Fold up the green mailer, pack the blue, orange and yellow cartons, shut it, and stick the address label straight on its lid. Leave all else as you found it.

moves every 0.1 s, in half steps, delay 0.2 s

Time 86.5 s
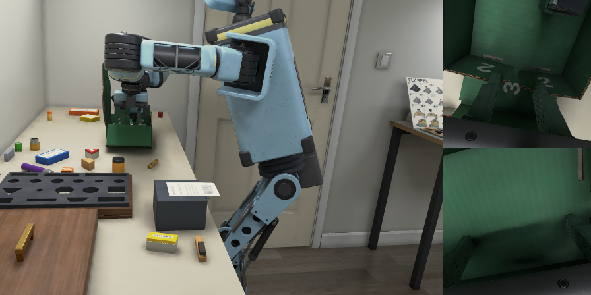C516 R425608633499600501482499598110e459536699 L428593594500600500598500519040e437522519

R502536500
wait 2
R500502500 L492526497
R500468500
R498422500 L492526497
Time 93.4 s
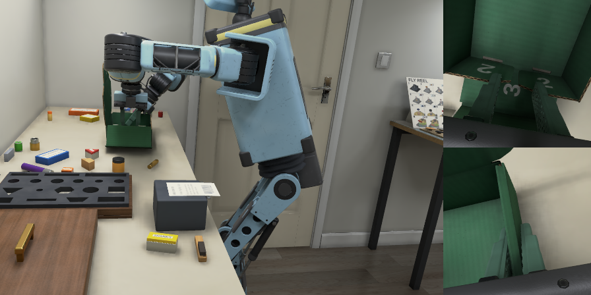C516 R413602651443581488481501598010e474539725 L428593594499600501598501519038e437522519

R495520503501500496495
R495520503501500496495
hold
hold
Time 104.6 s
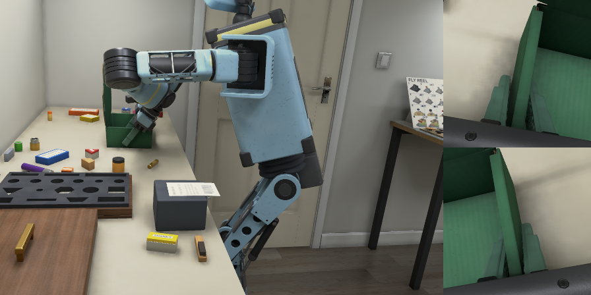C516 R413606650447584490481500598013e473541724 L424606594445583490482500598013e434533530

L490530500497496506500
hold
hold
R495524505497500508518 L492512497495498505518
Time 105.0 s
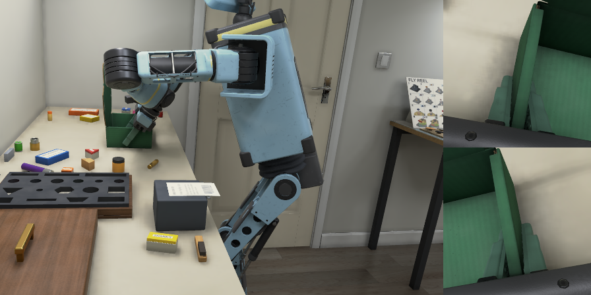C516 R413606650447584490481500598013e473541724 L424606594446583491482499598013e434533530

R497502508 L495494495
R497478508 L495470495
R497452506 L496444497499498508500e498466500
R500428500499500506500e502460511 L502424498e501450496
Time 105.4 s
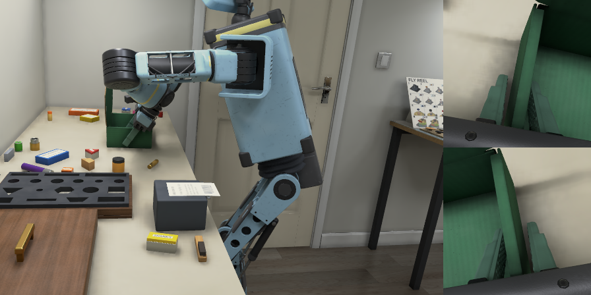C516 R413605651447584489481501598031e473541725 L424605594446584490482500598030e434533529

R502418500500502502500e499448506 L503414496500498502504e504446490
R515420505499508492500 L500404490500494498500e508442479
R536438512501518482500 L500400478503488494509e514444468
R562456519501530470500 L498394461508478491500e522442451
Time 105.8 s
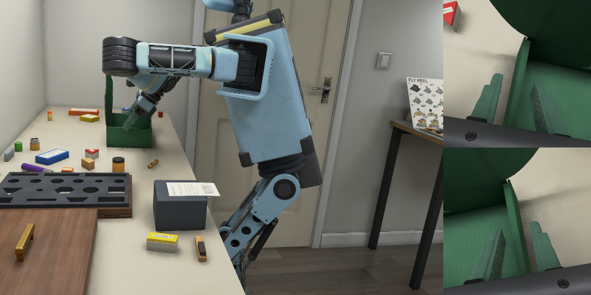C516 R413590652444582489482501598031e474532727 L423589593443582489481500598035e434523528

R580478522501540460500 L499394447508470489510e528446440
R576488521500538462500 L498392441508468487500e534452441
R562494517501530470500 L492398440510468488511e541450440
R535498510501518482500 L466422435510466488500e538464444
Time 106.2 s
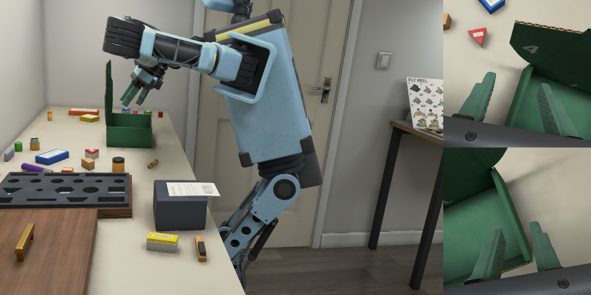C516 R425579655461592499503502600031e474524728 L423565585450585485466497594054e439510518

R511504504499506492500 L437450429511464486509e531492448
L413478426511466486500e521510459
L401500426510466488511e513516474
L402520435510466488500
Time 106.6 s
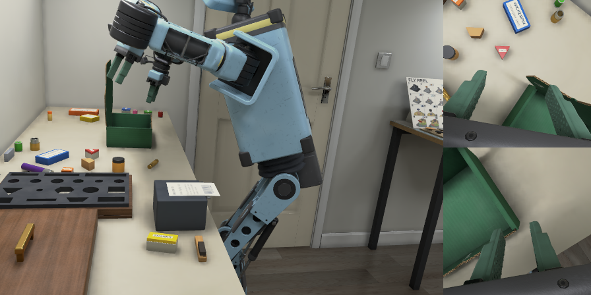C516 R434578658474597504518500598031e474522728 L416547571463591481443494582074e447503505

L407538448510464488510
L431576478510464490500
L454610508510468490509
L465624525508470489500e470548535
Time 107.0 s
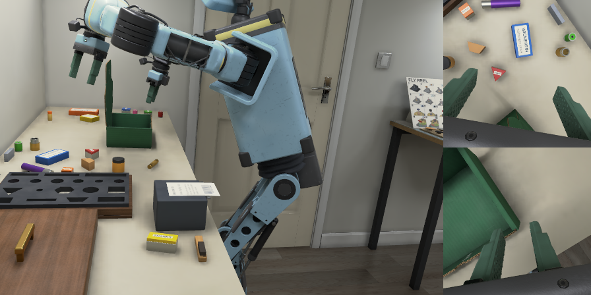C516 R434578658475597504518501598031e474523728 L395549556479596481422495563095e448507502

R500502500 L469620525508470491506e471544540
L476602522507474493500
L483582519507480493500
L490548512505490497500
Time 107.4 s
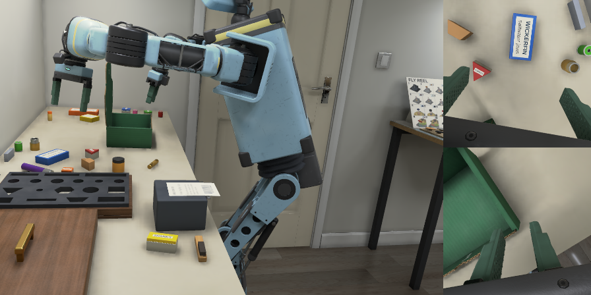C516 R434578658475597504518501598031e474523728 L386573559491598484409498542110e442517510

hold
hold
hold
hold
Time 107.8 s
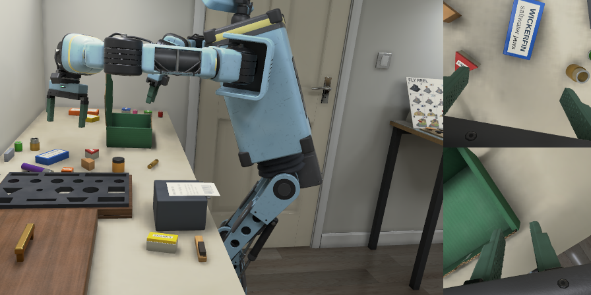C516 R434578658475597504518501598031e474523728 L384584562495599487406500533110e439523513

hold
R502502500 L502502498
L504502499
R502500498 L504500501
hold
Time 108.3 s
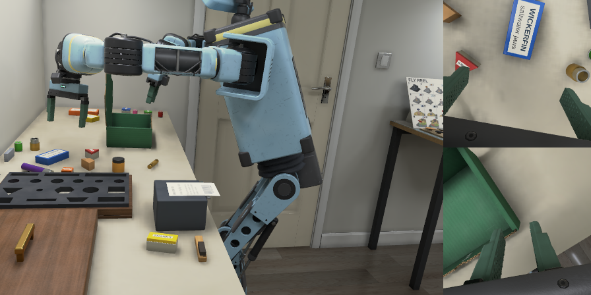C516 R434578658475597504518501598031e474523728 L384584562495599487406500533110e440523513

R500500500
hold
L497506493500500500488
L492518476
L487530459500500500472
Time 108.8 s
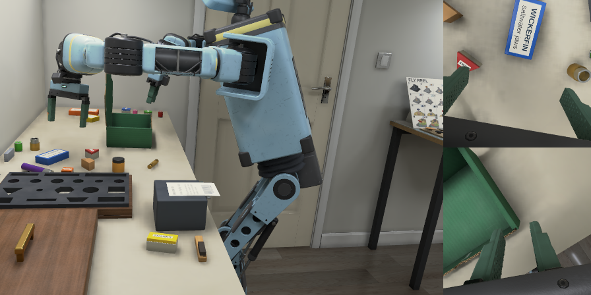C516 R434578657475597504518501598031e474523728 L385584562495599487406500533110e440523513

L481540446
L477548441500500500482
L482554448e506518489
L488554463e503516494
